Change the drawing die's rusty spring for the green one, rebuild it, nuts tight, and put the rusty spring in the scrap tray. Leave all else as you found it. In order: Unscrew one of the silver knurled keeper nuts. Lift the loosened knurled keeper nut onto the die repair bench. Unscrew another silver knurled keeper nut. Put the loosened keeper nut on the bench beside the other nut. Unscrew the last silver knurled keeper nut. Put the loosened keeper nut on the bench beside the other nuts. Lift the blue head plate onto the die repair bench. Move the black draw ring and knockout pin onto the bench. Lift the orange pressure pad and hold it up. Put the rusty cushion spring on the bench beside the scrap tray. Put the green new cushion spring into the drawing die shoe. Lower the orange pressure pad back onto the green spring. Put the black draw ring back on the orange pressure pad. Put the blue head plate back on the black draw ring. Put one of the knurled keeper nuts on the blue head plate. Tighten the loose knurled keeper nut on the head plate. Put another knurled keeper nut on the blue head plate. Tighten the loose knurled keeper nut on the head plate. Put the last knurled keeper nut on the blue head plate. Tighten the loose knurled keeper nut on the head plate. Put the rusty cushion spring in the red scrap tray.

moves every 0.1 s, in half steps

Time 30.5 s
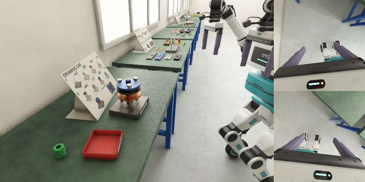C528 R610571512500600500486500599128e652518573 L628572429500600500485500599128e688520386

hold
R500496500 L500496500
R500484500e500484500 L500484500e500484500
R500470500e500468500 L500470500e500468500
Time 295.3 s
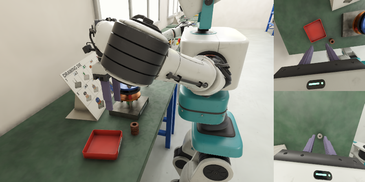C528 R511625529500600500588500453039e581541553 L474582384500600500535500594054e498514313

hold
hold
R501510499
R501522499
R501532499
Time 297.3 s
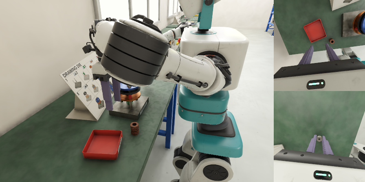C528 R512626529500600500591500459024e581542554 L474582384500600500535500594054e498514313

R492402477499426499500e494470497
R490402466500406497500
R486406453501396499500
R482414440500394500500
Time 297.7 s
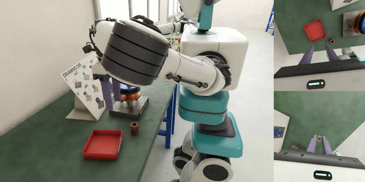C528 R510607523500600500599500514024e578536553 L474582384500600500535500594054e498514313

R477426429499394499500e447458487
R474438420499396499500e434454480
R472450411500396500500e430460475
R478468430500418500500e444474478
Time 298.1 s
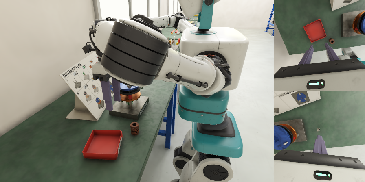C528 R504590504500600500550500587000e564527548 L474582384500600500535500594054e498514313

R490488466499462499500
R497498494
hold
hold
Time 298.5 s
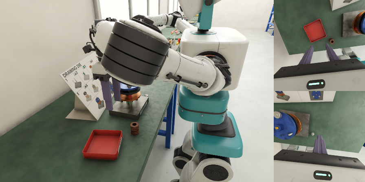C528 R503588500501600500535500594000e561525547 L474582384500600500535500594054e498514313

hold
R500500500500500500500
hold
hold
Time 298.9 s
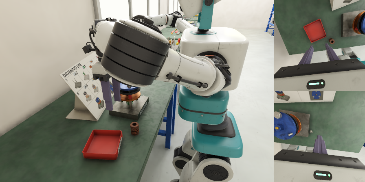C528 R503588500501600500535500594000e561525547 L474582384500600500535500594054e498514313

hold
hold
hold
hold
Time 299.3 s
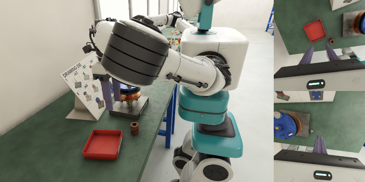C528 R503588500501600500535500594000e561525547 L474582384500600500535500594054e498514313

hold
hold
R500514492500496500533
R503528483499490501500
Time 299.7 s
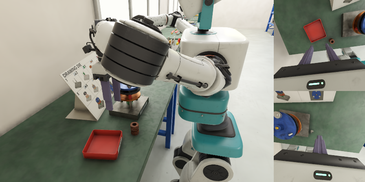C528 R503589499501600500534500594000e560526547 L474582384500600500535500594054e498514313

R504536477498480504500
R502540473498470507500
R504544472497464508500
R504548472497460508500
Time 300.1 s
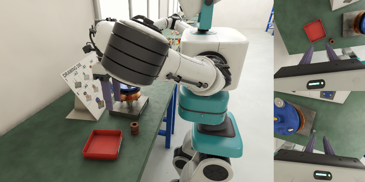C528 R504597494497600499517502598033e559529548 L474582384500600500535500594054e498514313

R502548470498460510500
R502548470498460510500
R502550476498460510500e499514501
R501552480500460511500e500516503
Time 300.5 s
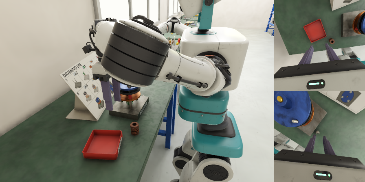C528 R504609488491599495483503598033e558533548 L474582384500600500535500594054e498514313

R501550483501462510500
R502550487501466510500
R500546494500474508500
R500540497500482506500
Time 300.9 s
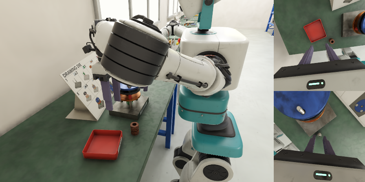C528 R504620485485599493458500591033e558539549 L474582384500600500535500594054e498514313

R500530500
R500516500500498500500
R500506500
hold
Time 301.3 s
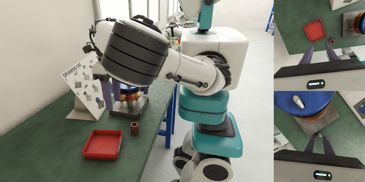C528 R504624485485598492454500589033e558541549 L474582384500600500535500594054e498514313

hold
hold
R499510501500496500500
R499522501500494500500
R500530500500496500500
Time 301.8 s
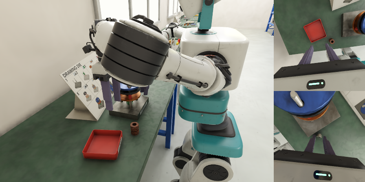C528 R504627485485598492452500588033e558542549 L474582384500600500535500594054e498514313

R500532500
R500528500
R500522500500502500467
R500512500
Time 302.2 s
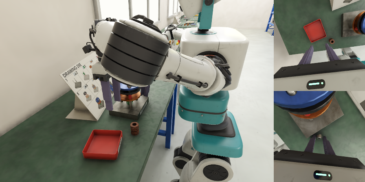C528 R504633485485599492452500588033e556544549 L474582384500600500535500594054e498514313

R500504500500498500500
hold
hold
hold
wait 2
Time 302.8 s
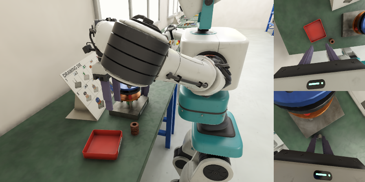C528 R504633485485599492452500588025e556545549 L474582384500600500535500594054e498514313

R500482500
R500462500
R503450500497506497500e508472500
R504448502495512494500
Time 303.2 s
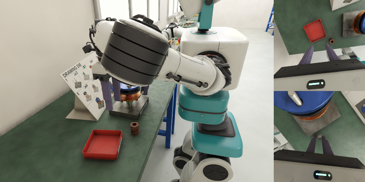C528 R504625485486599491454502589025e558541549 L474582384500600500535500594054e498514313

R507460507491520487500
R509476513486528480500
R511486514485532475500
R514490517487534474500
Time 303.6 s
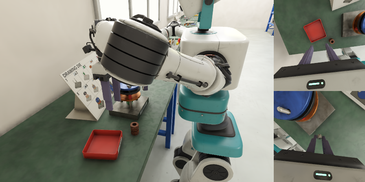C528 R506620487497599484472514595025e561539550 L474582384500600500535500594054e498514313

R514494517487534474500
R514498520489534474500
R514500520492532471500
R514500520491530470500
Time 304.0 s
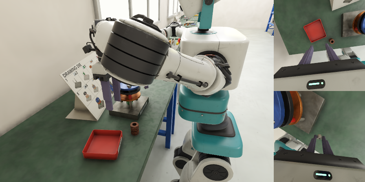C528 R510619492514596474505526596025e562541550 L474582384500600500535500594054e498514313

R515502519492530469500
R516504520495530469500
R515504519497528467500
R512504519497528467500e480502494
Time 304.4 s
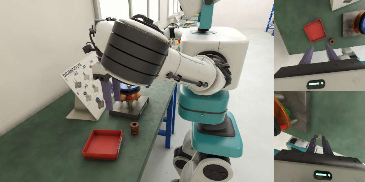C528 R513620496529589465533525591025e560542550 L474582384500600500535500594054e498514313

R514508517498526466500e476504492
R514510517500526465500e472508491
R512512513501524463500
R510516510501522463500
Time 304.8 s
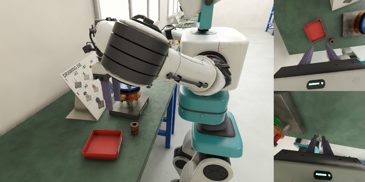C528 R515622500545579458555513583025e554544548 L474582384500600500535500594054e498514313

R508522509503520465500
R508526506501518469500
R506532503501512480500
R503536503502504493500
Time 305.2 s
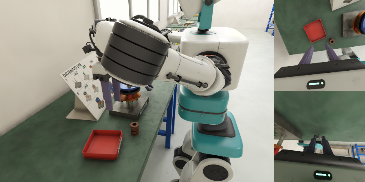C528 R517629501555569452565500576025e547549545 L474582384500600500535500594054e498514313

R500526500501500499500
R500514500
R500508500
R500508500500500500513
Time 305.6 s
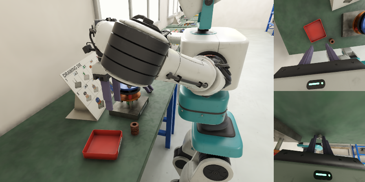C528 R517632501555569453565500576025e546551544 L474582384500600500535500594054e498514313

hold
hold
hold
hold
hold
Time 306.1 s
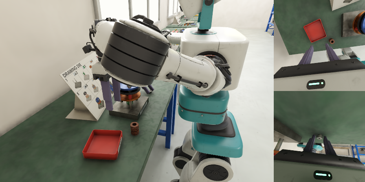C528 R517632501555569453565500576038e546552544 L474582384500600500535500594054e498514313

R497484503
R496468504501500501500
R494470505512500513500e522466515
R493482507522500526500e540458520
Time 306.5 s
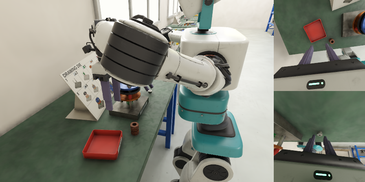C528 R516627502550575458565500576038e548548545 L474582384500600500535500594054e498514313

R491488508527500532500e550460521
R491492508533500535500e555466520
R494494505531500536500e550472516
R497496503529500533500e544476511
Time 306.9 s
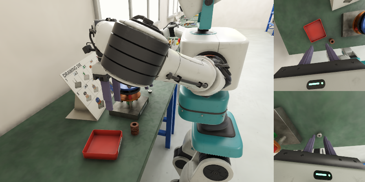C528 R514625503527594477565500576038e559540549 L474582384500600500535500594054e498514313

R499498501526500531500
R499498499522500526500
R499500499518500522500
R500500500516500517500
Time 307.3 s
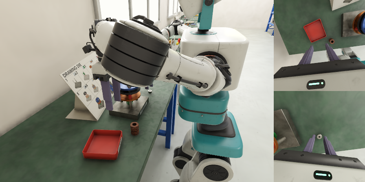C528 R514625503508599493565500576038e566538551 L474582384500600500535500594054e498514313

R501500501515500516500
R501500499512500513500
R506500495
R507500493501500501500
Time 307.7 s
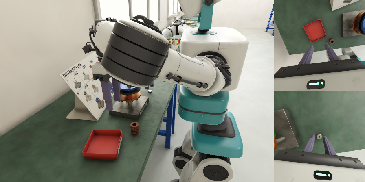C528 R515625502500600500565500576038e568537551 L474582384500600500535500594054e498514313

hold
R501500499
hold
hold
R500512500
